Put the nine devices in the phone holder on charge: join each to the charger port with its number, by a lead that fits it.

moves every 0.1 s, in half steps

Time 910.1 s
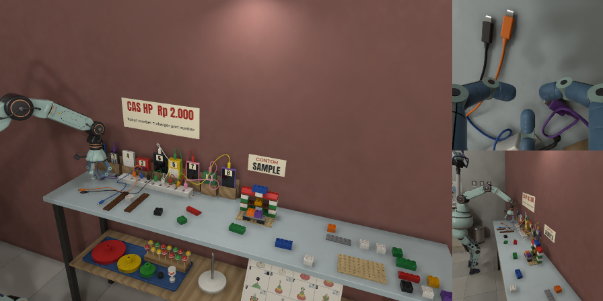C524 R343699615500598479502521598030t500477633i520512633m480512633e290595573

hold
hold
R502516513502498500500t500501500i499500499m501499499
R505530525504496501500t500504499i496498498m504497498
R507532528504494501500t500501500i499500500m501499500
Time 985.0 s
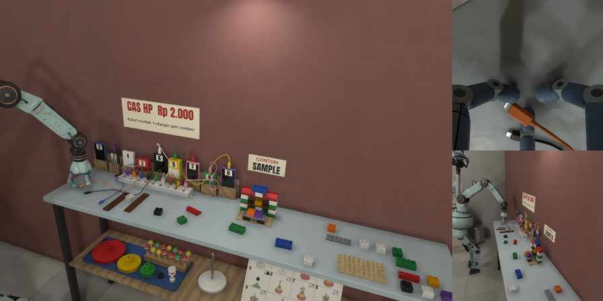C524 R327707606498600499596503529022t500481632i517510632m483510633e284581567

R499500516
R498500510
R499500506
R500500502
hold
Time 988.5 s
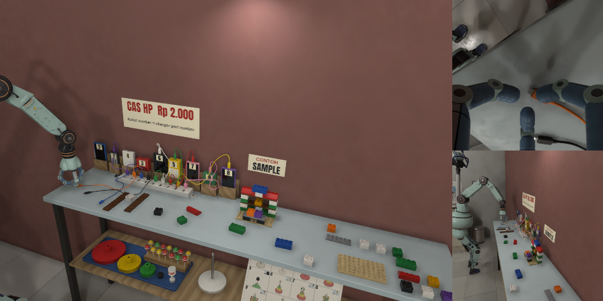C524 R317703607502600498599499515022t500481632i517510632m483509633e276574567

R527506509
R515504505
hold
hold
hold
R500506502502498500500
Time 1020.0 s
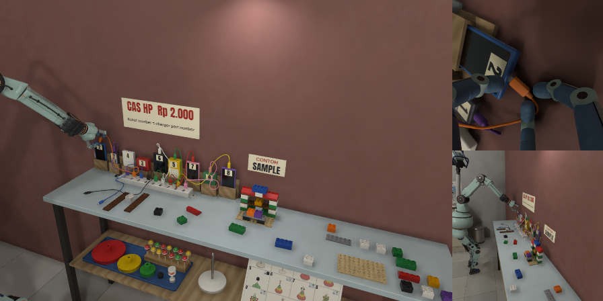C524 R336660656521558579533420550031t500462640i514508643m486508643e275568560

R499508506t500495504i504502503m496502503
Rt500491505i505503503m495503503
Ri506504504m495504504
R501504506t500493504i507505504m495505504
Ri508506504m494506504
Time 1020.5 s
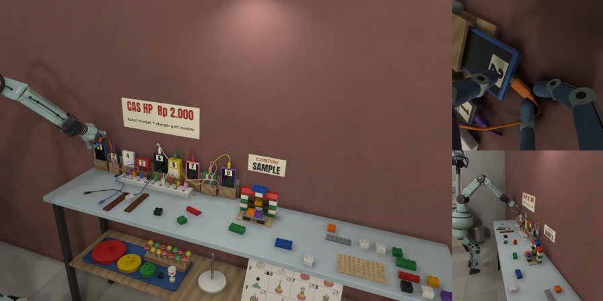C524 R336660656521558579533420550039t500451646i515508645m485508645e275568560

Rt500497501i510508504m492508504
Ri511509504m490509504
hold
R501498504
R500494500
hold
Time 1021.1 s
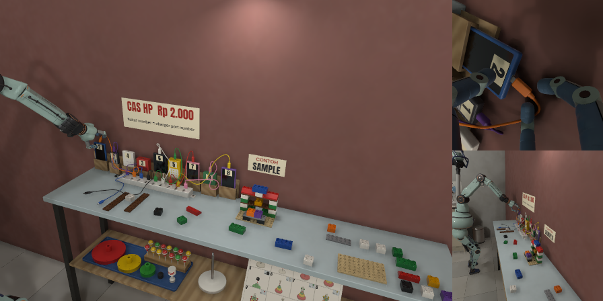C524 R336660655521558579533420550048t500449646i521511646m481511646e275567560

R501496504
hold
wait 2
R501498504i494499500m504498500
Ri491498500m505498500
Ri491499500m507497499
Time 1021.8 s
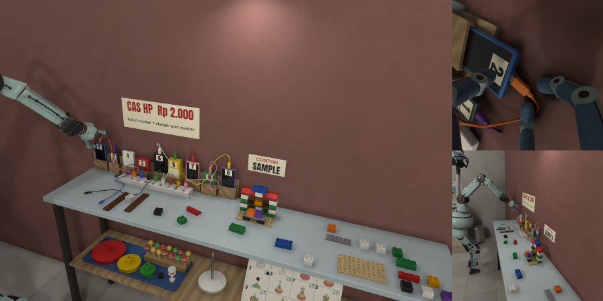C524 R336659655521558579533420550045t500449646i518510647m482510647e275567560

Ri491500499m507499499
Ri496503499m504501499
Ri502505500m498502500
R500500500i508505500m495502500
Ri503499501m509493496
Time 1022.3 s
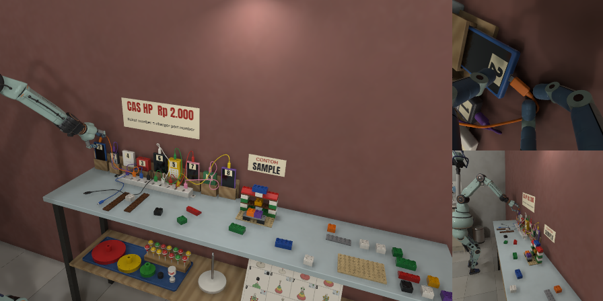C524 R336660656521558579533420550040t500449646i512511645m486510646e275567560

Rm512492493
Ri501498501
Ri490493495m512493491
Ri487492493m511493491
Rm507496498
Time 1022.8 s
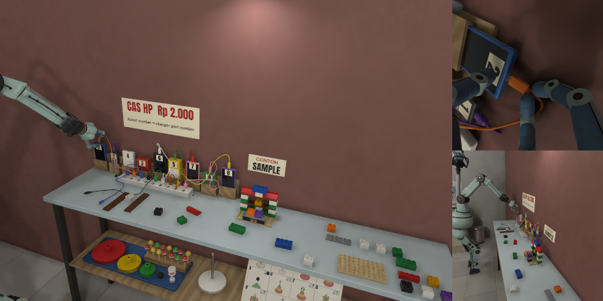C524 R336659656521558579533420550030t500449646i512507645m496501639e275567560

Rm512494490
Ri490495494
Ri491496495m513495489
Rm512496491
Rm512497491
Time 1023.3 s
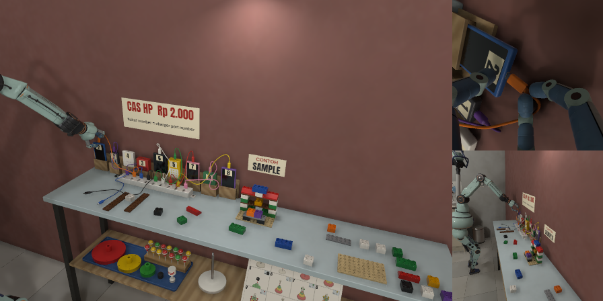C524 R336659656521558579533420550028t500449646i511505644m496499638e275567560

hold
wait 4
R496504501498496498500
R496504501497492493500
R496504501498490491500
R496506501498490491500
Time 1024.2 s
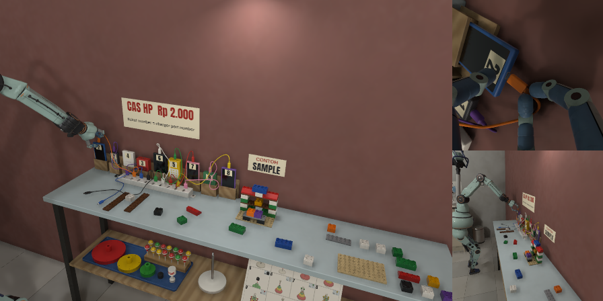C524 R336659656520557579526419552028t500449646i511505644m496499638e275567560

R498506502495492493500
R498506502495492493500
R496504501498490491500
R496504501498490491500
R498506500
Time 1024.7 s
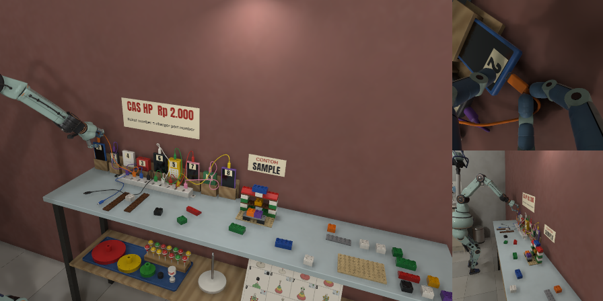C524 R335659656518558579515419556028t500449646i512505644m496500638e275567560

R500508500
R500510500498500500500
hold
R498510502
hold
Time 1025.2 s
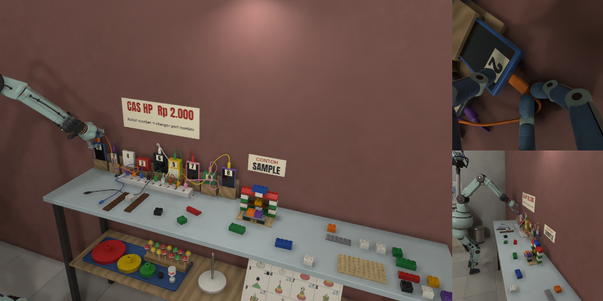C524 R335659656518558579515419556029t500449646i512506644m496501639e275567560

hold
R500508500500494500500
R500510498500488500500
R501510496498486500500
R501512496498486502500
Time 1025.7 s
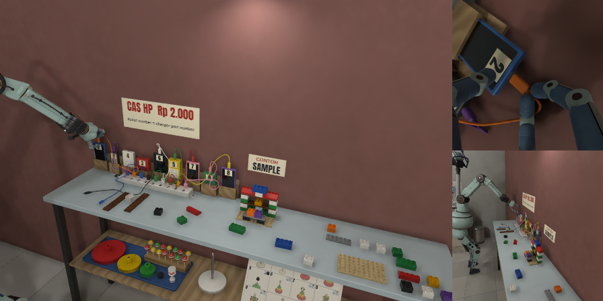C524 R335659655512558580510419557029t500449646i512506644m496501639e277568559

R502512498
R504512503
R501512504
R497512504
R494512501m509496493
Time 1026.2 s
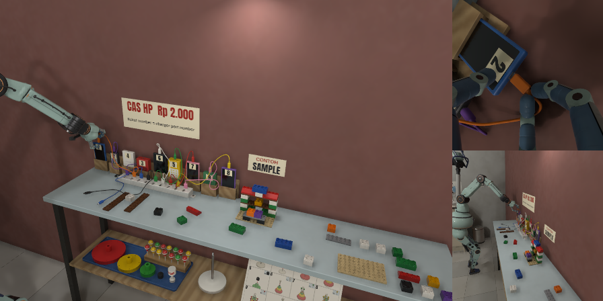C524 R336660656510558581509419557029t500449646i512507645m497502638e278569560

R494512499
hold
R500512502i491494495
Rm510494493
Rm508495494
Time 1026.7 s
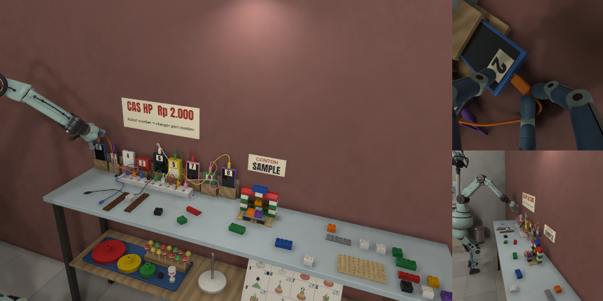C524 R335660655510558581509419557030t500449646i511508644m496503638e278569560

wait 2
R496512501
hold
R495514503
hold
R499512504
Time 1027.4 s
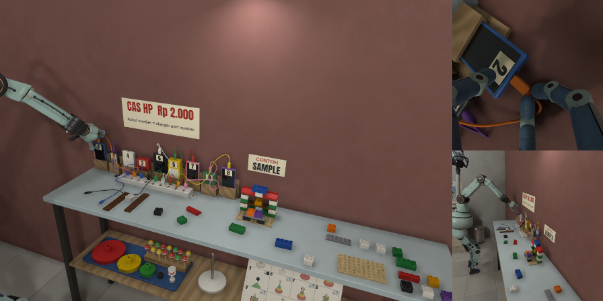C524 R335661655510558581509419557030t500449646i511508644m495503638e278569560

R499512504
R500512500
R500514498
R498514500
hold
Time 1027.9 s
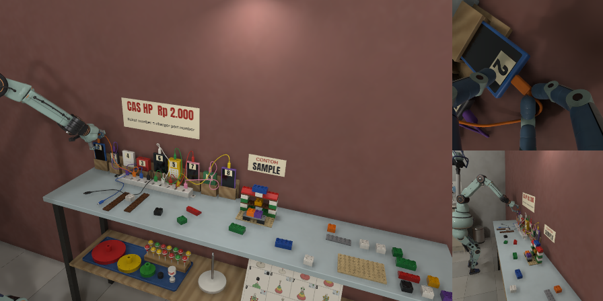C524 R335661655510558581509419557030t500449646i511508644m495503638e278570560

hold
R498514502
R497516504
hold
hold
R498510502
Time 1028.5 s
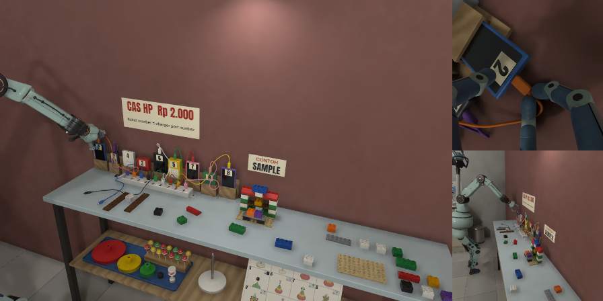C524 R335661655510558581509419557031t500449646i511508645m495504638e278570560

R498506502
R498502502
R498500500
R498500500
R498502500
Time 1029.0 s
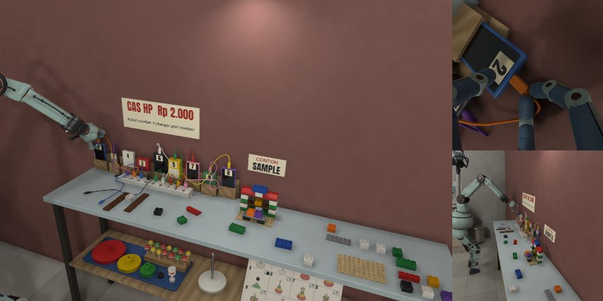C524 R335660655510558581509419558029t500449646i511505644m495501638e278569559

Rm508497495
hold
Ri506504499m492505504
Rm493504501
Rm494504499
Ri507504501m492505502
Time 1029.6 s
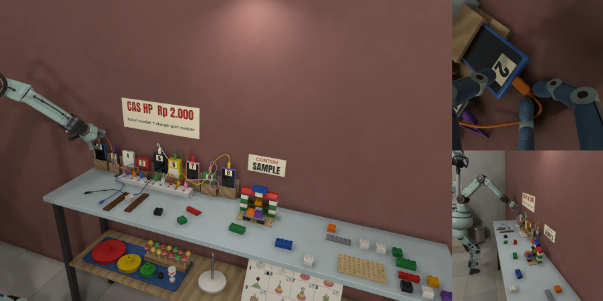C524 R335661655510559580509419558037t500449646i516508643m490504639e278569559

Ri503502502m492505505
Ri500501503m497503504
Ri498500502m500501503
Ri498500502m501501503
hold
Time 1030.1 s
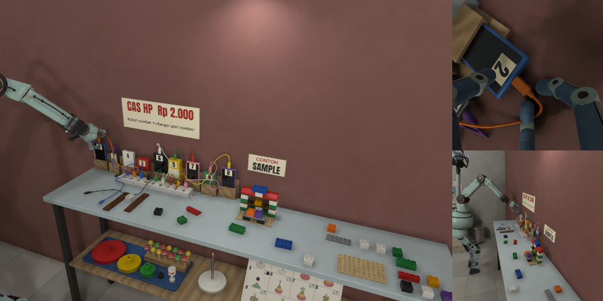C524 R335661655510559580509419558042t500449646i517510646m485508644e278569559

Rm499502503
Rm499501502
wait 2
R499500496
R496498491
R493494484
R492492478
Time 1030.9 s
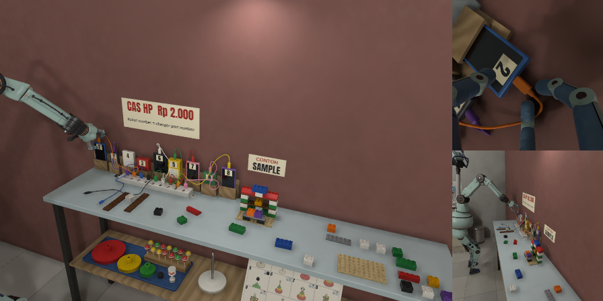C524 R334660653510559580509419558043t500449646i517510647m484509647e277568558

R491490472
R491492472
R493494482
hold
hold
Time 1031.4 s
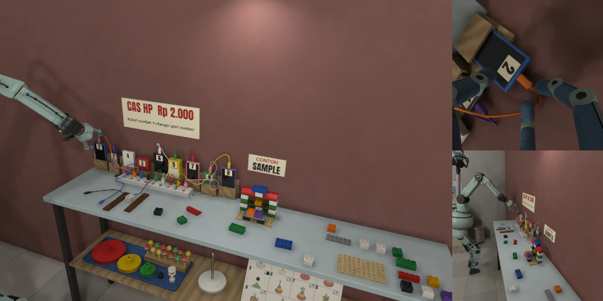C524 R332658648510559581509419558043t500449646i517510647m484509647e275564555

hold
R497500481t500506500i510506497m500500491
R493498460496504501500t500512494i511506486m500500486
R495502440486512508500t500512493
R501512429479522514500t500511490i504502490
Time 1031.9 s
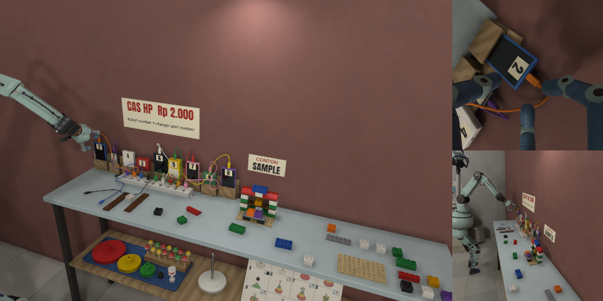C524 R331658640511562577514422561041t500460642i525514636m485509634e273561552

R505522428474528520500t500512490i496498496m498501498
R506526432470530521500t500510493
R507526440470530521500t500507496i493496500
R509524449470528519500t500507499
R511524453472528519500t500507500i496498500
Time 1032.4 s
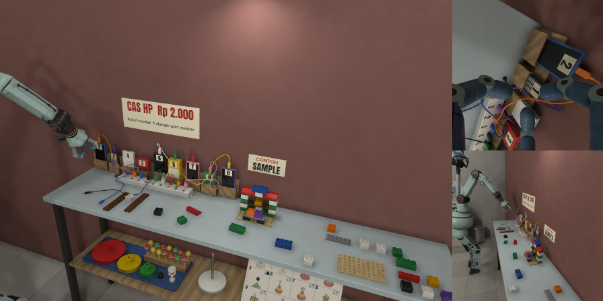C524 R333665622516582555543444570030t500474633i520512633m483510632e270557548

R510526455472528517500i497498500
R510528455470528519500t500504500
R511532453468530520500t500501499i497498499m503498499
R513534450468534520500t500504497i493496496m507496496
R516538448468534520500t500501499i497499499m502499499
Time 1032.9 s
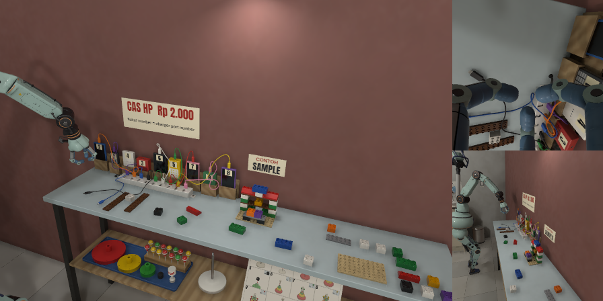C524 R335673609511595528570473566020t500480632i515509632m486508632e273560550

R516546446465534522500t500501501i501501501m498501501
R516550448468532520500
R514552456472528517500
R512550466479520512500
R508542477489510506500
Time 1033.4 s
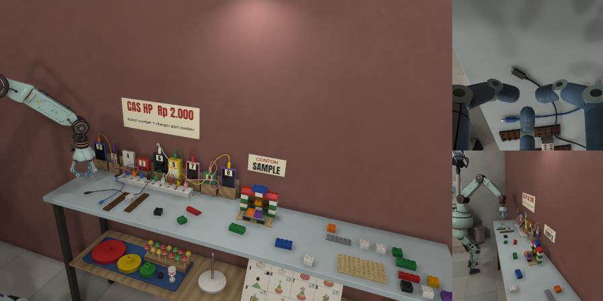C524 R339686596498600500588502548021t500481633i516510633m484509632e284570556

R505534487
R501520494500502500500
hold
hold
R494516497500498498500
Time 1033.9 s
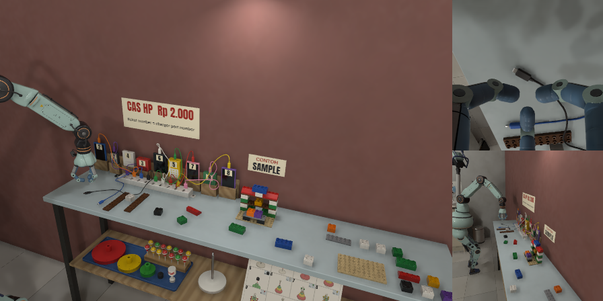C524 R340691594497600499589503546021t500481633i516510633m484509632e286573556

R489534494503498496500
R489542494503500494500
R493540495503500492500
R495536495
R496530497
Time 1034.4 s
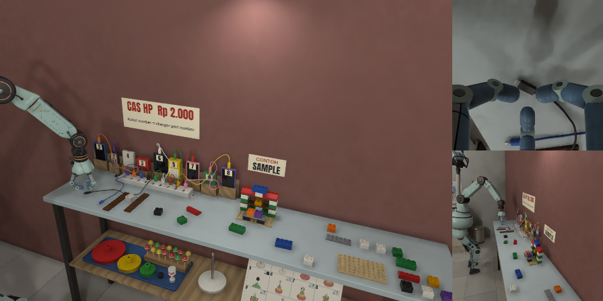C524 R337701592501600501588498547021t500481633i516510633m484509632e287575558

R498522498
R500516500
R500510500
hold
hold
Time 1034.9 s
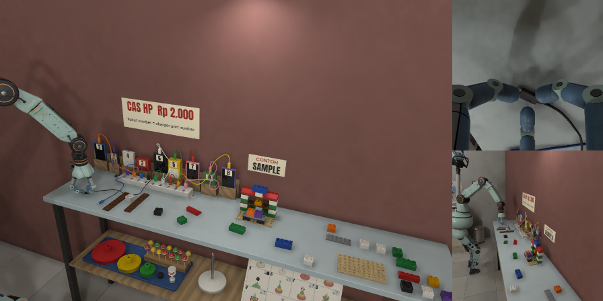C524 R337705592502600501588498547021t500481633i516510633m484509632e288577559

hold
R502504500500502500500
R504510501
R502512500500502500500
R500510500
hold
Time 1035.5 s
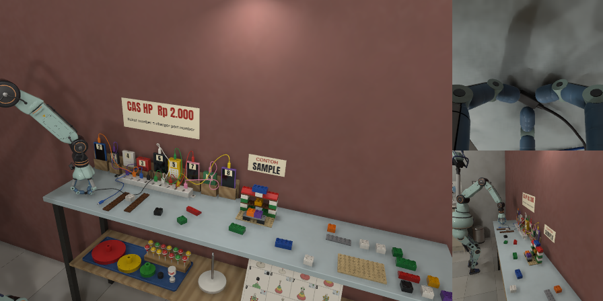C524 R338706592502600501589498546021t500482632i516510633m484509632e289578560

R500504500
Rt500499501
hold
hold
Rt500499502
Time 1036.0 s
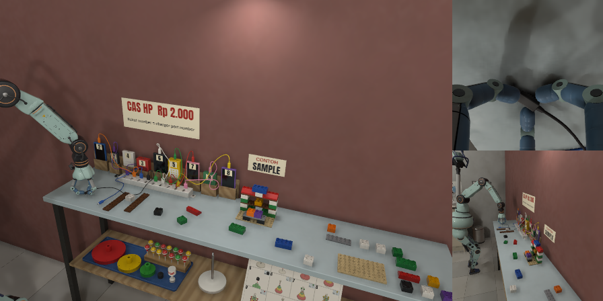C524 R337707592502600501589498546021t500481632i516510633m484509632e289578560

hold
hold
Rt500499502
R500504500
hold
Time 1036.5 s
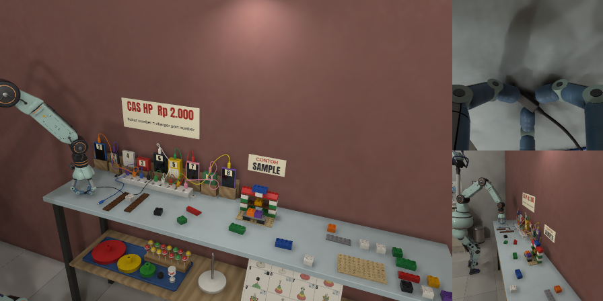C524 R337707592502600501589498546021t500481632i516510633m484509632e289578560

Rt500499502
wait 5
Ri496497501m504498501
hold
Ri493495495m508496495
Ri492496494m508496494
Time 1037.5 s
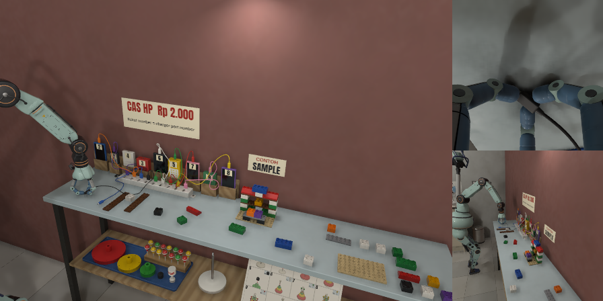C524 R337707592502600501589498546017t500481633i513507633m487508633e289578560

Ri492496494m507497495
Ri492497494m505498497
Ri491498494m505499498
hold
hold
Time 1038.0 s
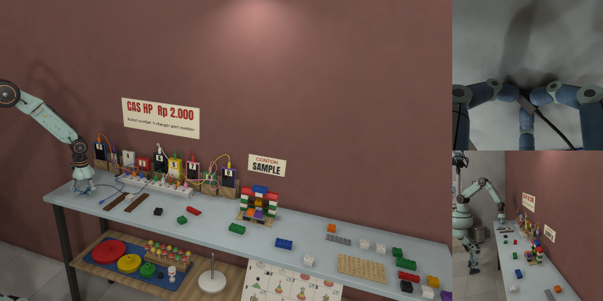C524 R337706592501600501589498546015t500480633i511506631m487506632e289578560

R500490500
R502474500
R505456505502498498500
R513440508505496497500
R523424517510490492500i493499496
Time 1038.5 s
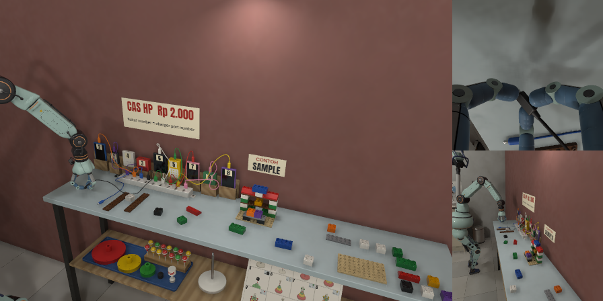C524 R339698593503600503588496547015t500480634i510505630m486506632e286573557

R536412525516482489500
R547408533525476486500
R554410540530474483500
R561416546530472481500
R564420548532470480500
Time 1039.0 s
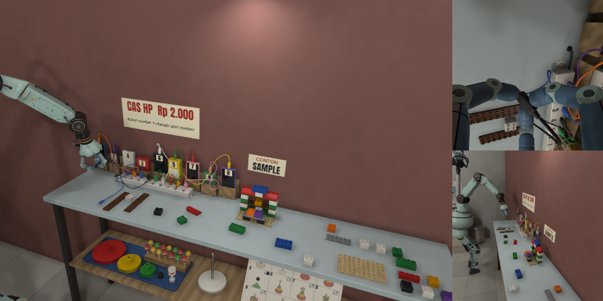C524 R352674603513595527574473561015t500480634i510505630m486506632e282565549

R567428553532470480500
R571432558532470480500
R572440562530472481500
R572448564528476483500
R560464562521482488500
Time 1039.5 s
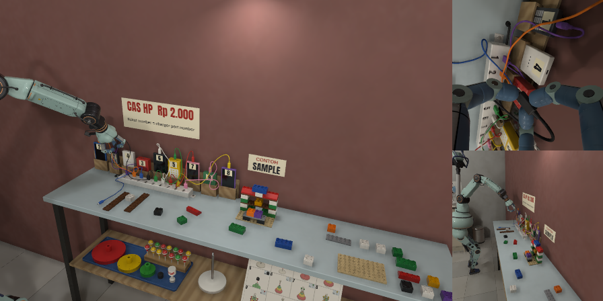C524 R371656620518582555550444566015t500480634i510505630m486506632e289570548

R551476556514488490500
R538492548509494496500
R525502539
R512504523502500498500
hold
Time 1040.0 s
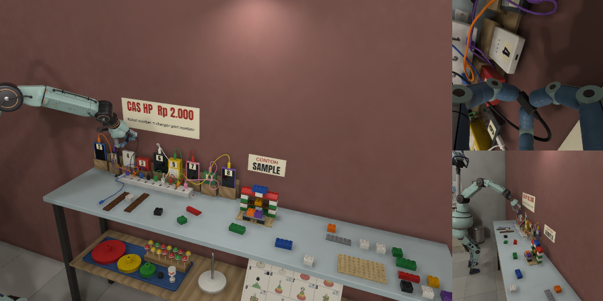C524 R380653632518577561544438565015t500480634i510505630m486506632e297580552

hold
hold
R500500500
Rt500494501
Rt500487503
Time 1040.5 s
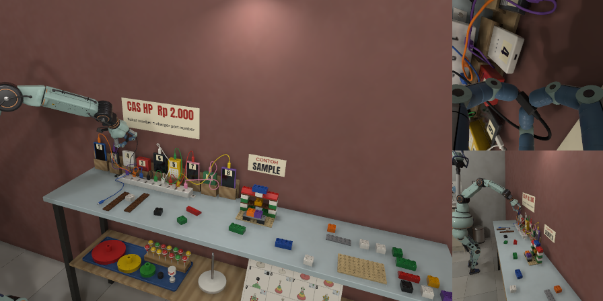C524 R380653632518577562544437565017t500477635i510505630m486506632e296579552

Rt500487503
Rt500486502
Rt500486501
Rt500486501
Rt500484502
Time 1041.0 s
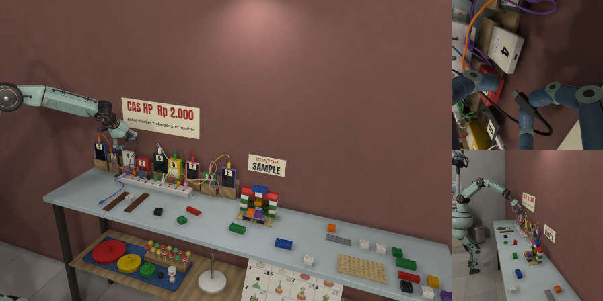C524 R380653632518577562544437565032t500455638i510505629m486506632e296579552

Rt500483502
Rt500483501
Rt500483499
Rt500483498
hold
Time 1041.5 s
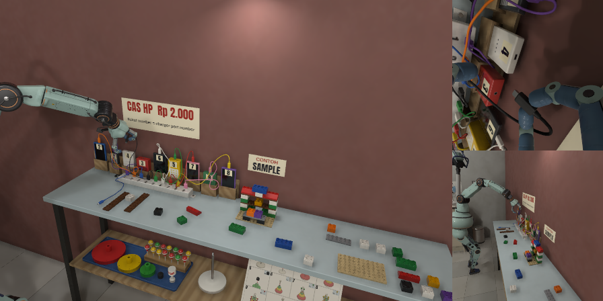C524 R380653632518577562544437565049t500428639i510505629m486506632e296579552

hold
R495512513507500493500
R491524525515502484500
R491530529518506481500
R491528525518506479500
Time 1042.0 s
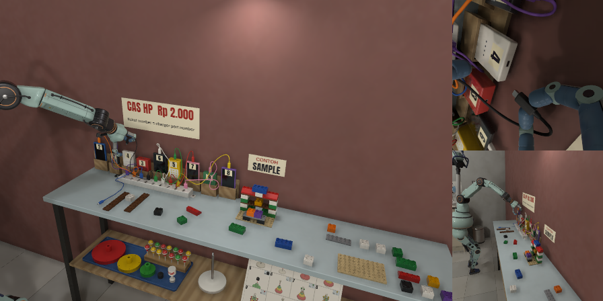C524 R379658637527567569538427557052t500425638i510505629m486506632e294578553

R492528523518506477500
R494528519518506479500
R495530517515504483500
R497528516513504486500
R501516508508504491500
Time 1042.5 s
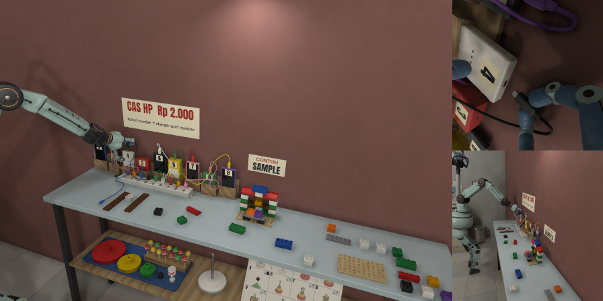C524 R378665642540552575527415545052t500425638i510505629m486506632e293580557

hold
R500500500
hold
R500500500500498500500
R502502502502494502500
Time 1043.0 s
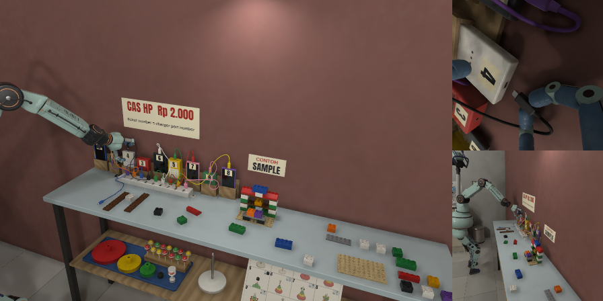C524 R378665642540551576526414544052t500425638i510505629m486506632e293580557

R502506502501492504500
R502512500499494504500
R502514498500496502500
R500512500
R500510500
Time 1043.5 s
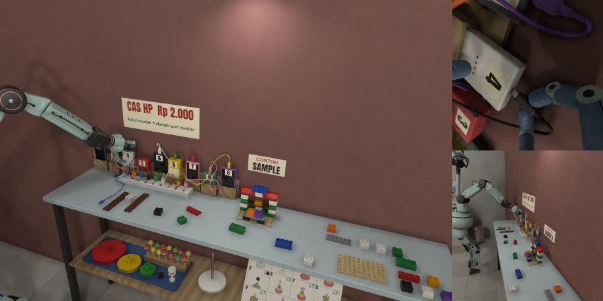C524 R378668642536552578526415545052t500425638i510505629m486506632e296583557

R500508500498500498500
R500506500499500496500
R498506500498500491500
R496506499496500491500
R496504499488500498500
